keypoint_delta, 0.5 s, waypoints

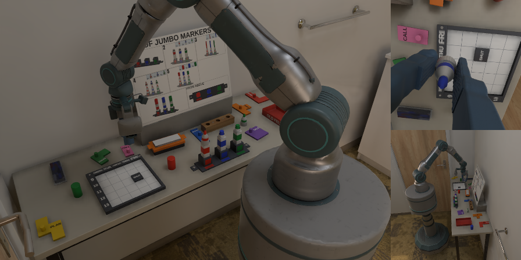R -237 663 906, 0 100 0, 35 0 -94, 27. Base. Camera 784, -1 57 82, 100 2 0

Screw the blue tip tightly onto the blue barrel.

R659468527485500479520500519 B500500500
